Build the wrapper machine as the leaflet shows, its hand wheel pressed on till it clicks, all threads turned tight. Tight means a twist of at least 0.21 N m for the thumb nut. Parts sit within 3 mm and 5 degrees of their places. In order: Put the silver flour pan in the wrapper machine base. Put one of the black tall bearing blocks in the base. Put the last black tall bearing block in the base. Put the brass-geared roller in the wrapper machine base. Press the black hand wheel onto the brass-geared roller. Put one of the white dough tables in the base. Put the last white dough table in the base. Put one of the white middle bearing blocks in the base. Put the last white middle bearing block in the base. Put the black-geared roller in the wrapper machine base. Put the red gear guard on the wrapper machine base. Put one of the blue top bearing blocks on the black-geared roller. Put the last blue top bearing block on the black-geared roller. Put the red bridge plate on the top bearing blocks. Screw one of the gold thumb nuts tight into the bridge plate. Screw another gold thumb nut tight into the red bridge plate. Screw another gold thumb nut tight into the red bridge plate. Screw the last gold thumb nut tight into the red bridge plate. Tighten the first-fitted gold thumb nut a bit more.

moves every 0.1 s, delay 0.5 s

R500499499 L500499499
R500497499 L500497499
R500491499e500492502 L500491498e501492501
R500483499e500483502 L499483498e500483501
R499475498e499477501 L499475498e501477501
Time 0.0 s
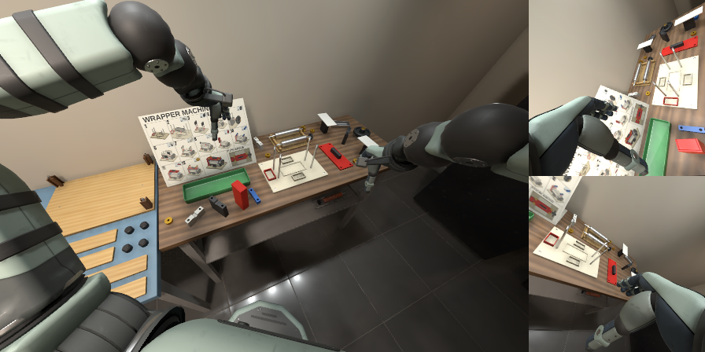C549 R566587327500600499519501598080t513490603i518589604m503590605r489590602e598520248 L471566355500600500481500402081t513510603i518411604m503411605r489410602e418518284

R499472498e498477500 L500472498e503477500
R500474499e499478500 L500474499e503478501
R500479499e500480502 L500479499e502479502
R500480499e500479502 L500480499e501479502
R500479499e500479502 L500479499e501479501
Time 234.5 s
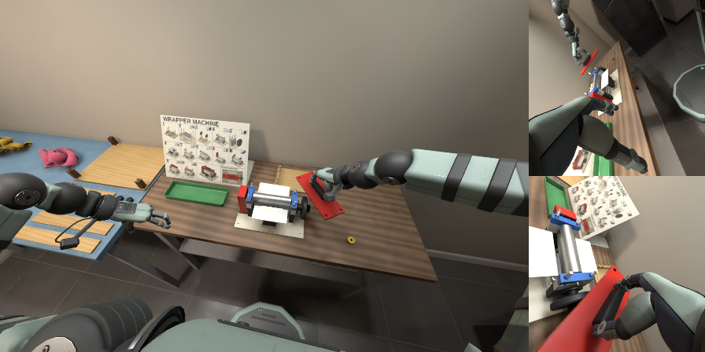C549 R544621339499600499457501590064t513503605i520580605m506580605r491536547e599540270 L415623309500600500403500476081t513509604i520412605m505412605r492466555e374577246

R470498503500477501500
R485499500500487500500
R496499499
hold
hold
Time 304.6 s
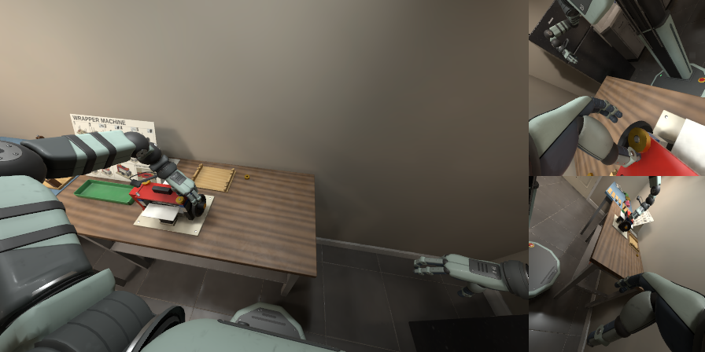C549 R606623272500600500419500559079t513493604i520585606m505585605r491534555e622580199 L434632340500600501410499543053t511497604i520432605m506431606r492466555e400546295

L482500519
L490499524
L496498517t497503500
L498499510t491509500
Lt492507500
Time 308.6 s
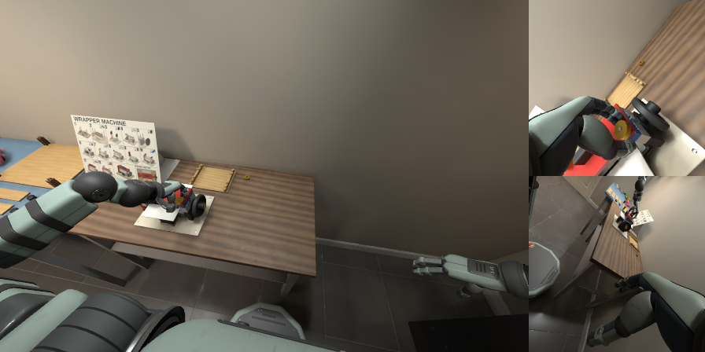C549 R606624272500600500419500559079t513493604i520585606m505585605r491534555e621580200 L424632340500600501481501402035t512485604i519437605m505437605r492466555e376577264

L499500498499529500500t500499500i501500500m500501500
L500500498499537500500t500493498i500503499m500504498
L500500498500541500500t501487496i499507498m500509497r500500498
L500500499500541500500m500508497
L500500499500542500500t499489497m500508498r500500497e507467525
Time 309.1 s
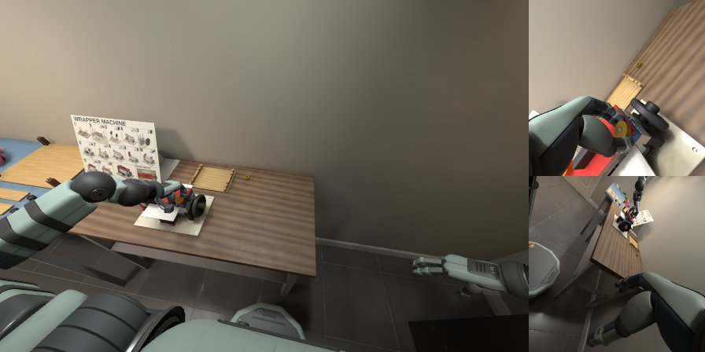C549 R606624272500600500419500559079t513493604i520585606m505585605r491534555e621580199 L424632340499600501474501404023t513479605i520444605m505444606r492466555e376578264

L500500499500542500500
L500500499500542500500t497488497i499507499r500500498
L500500499500542500500t497485496i499507498m500508497r500500498
L500500498500542500500t496487496i499506498m500507497r500500498
L500500499500540500500t496486496i499507498r500500498
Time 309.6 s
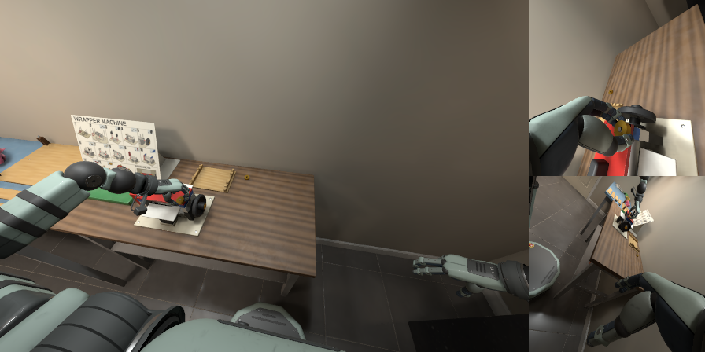C549 R606624272500600500419500559079t513493604i520585606m505585605r491534555e622580200 L424632340500600500423500436019t515477604i520445605m505445605r492466554e377574266

L500500499500533500500t496484495m500508497r500499498
L500499499500524500500t496483495i499508498m500509497r500499498e528482524
L500499499500513500500
Lt495483495r500499499
L500499499501501500500
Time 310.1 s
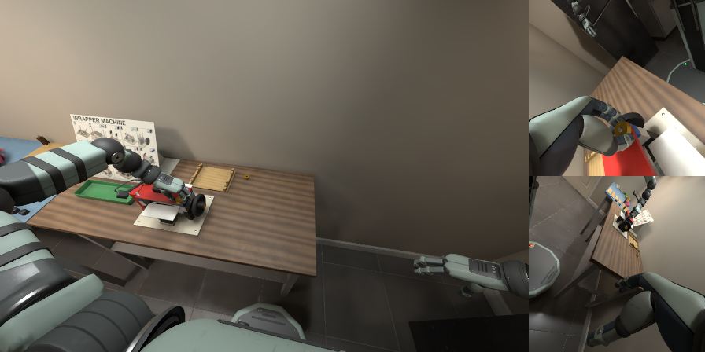C549 R606623272500600500419500559079t513493604i520585606m505585605r491534555e622580200 L424632340500600501401500516019t515477604i519445605m505445605r492466550e387556284

hold
hold
hold
Lt495483494r500499499
L501500500500505500500
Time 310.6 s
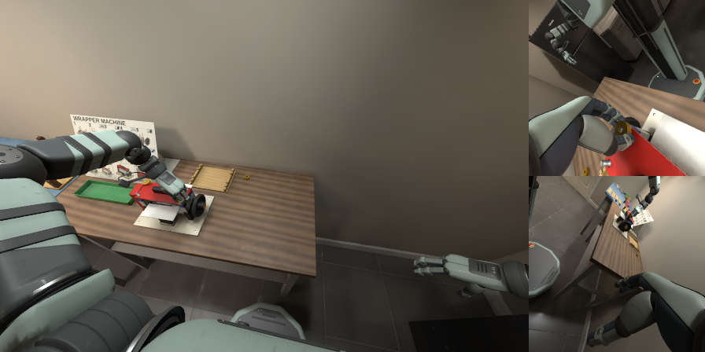C549 R606623272500600500419500559079t513493604i520585606m505585605r491534555e621580199 L424632340500600500410500543019t515477604i519446605m505446605r492465548e399548295

L502500501500514500500e523490515
L502499502500521500500t494483494
L502499502500525500500
L503499502500520500500
Le515494507
L502499501t492483494
hold
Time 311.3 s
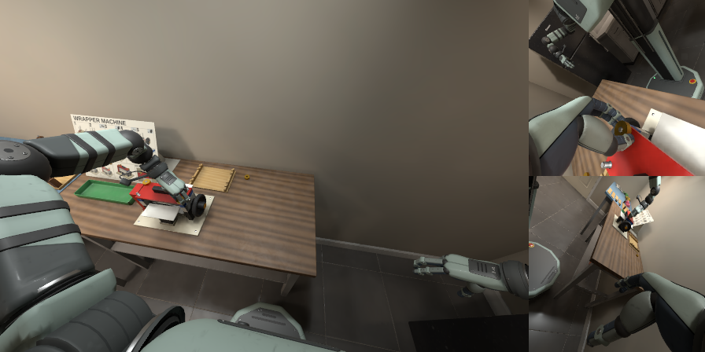C549 R606623272500600500419500559079t513493604i520585606m505585605r491534555e622580200 L425632340500600501414499551019t515477604i519446605m505446605r492464547e403546298

hold
L503499501501511500500
L503499501501521500500
L503499501500524500500
L504499501500523500500
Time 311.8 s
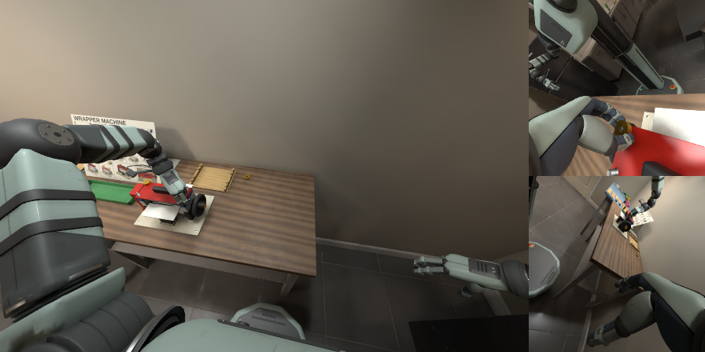C549 R606623272500600500419500559079t513493604i520585606m505585605r491534555e622580200 L425632341499600500430499571019t515477604i520445605m505446605r492464547e413543303

L503499501501515499500
hold
hold
L503499501500511500500t489480492i499511496m500509495
L504498502500521500500t492470486i499516494m500514493
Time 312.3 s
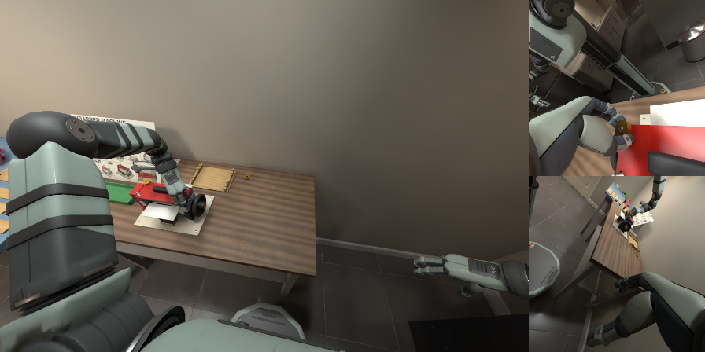C549 R606623272500600500419500559079t513493604i520585606m505585605r491534555e622580200 L425632340499600500447499585019t515477604i520445605m505446605r492464547e421541306

L504498502500525500500t492469486i498516494m500515493
L505498502501523500500
L505498501501515500500
hold
hold
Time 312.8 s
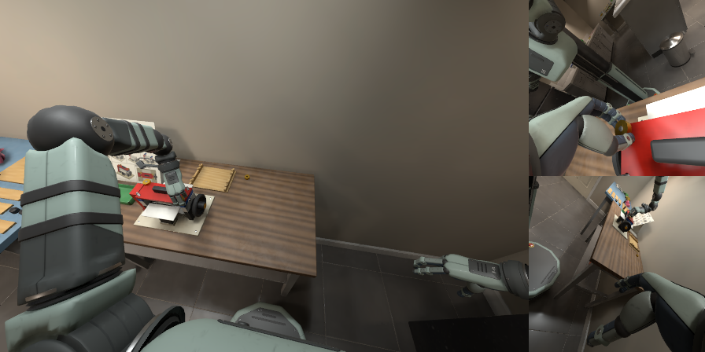C549 R607623272500600500419500559079t513493604i520585606m505585605r491534555e622580200 L425632341500600500463500593019t516477604i519445605m505446605r492464547e428540308

hold
L504498500501511500500
L504499500501521500500
L504499500501525500500t491470485i498517493
L504498499500524500500
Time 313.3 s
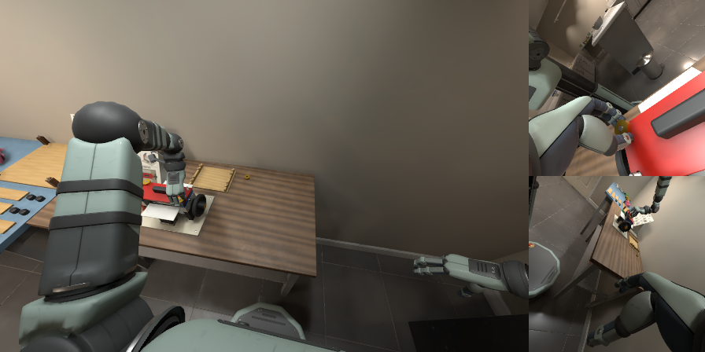C549 R607623272500600500419500559079t513493604i520585606m505585605r491534555e622580199 L425632341499600500491500600018t515476604i520445605m505445605r492464547e440540311

L504498499500515499500
L504498499500506499500
L504498499
hold
L504498499501503500500
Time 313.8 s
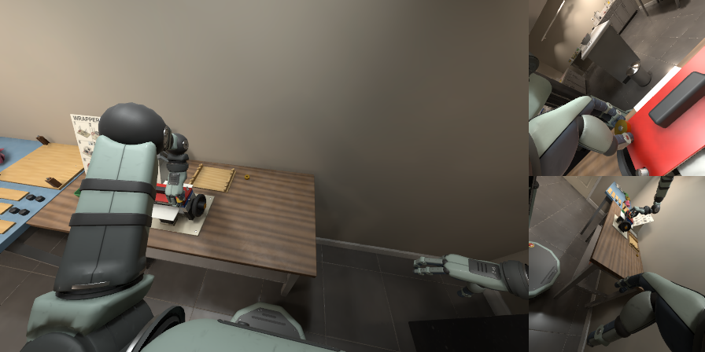C549 R606623272500600500419500559079t513493604i520585606m505585605r491534555e622580199 L425632340499600501514499599018t515476604i520444605m505445605r492464547e449542312

L504498499501511500500t490471486i498517494m499517492
L504499499500520500500
L503499499500524500500
L504498500500523500500
L506498500500516500500
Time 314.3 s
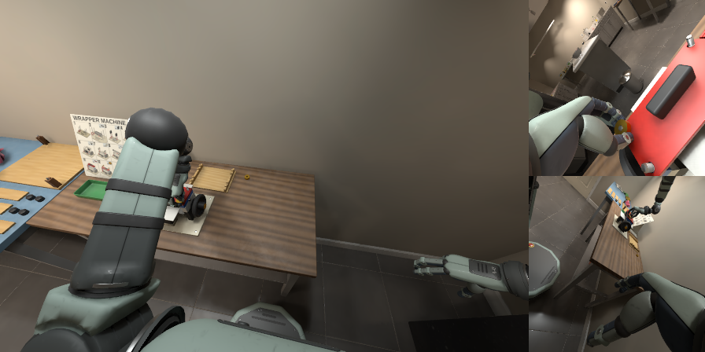C549 R606623272500600500419500559079t513493604i520585606m505585605r491534555e622580199 L425632340500600500526500597018t516475604i520444605m505445605r492464547e455544312

hold
hold
L502498501500501499500t503480491i496520492m500517491
Lt516484493i496519493m500516492
Lt513493499i496518494m500516493
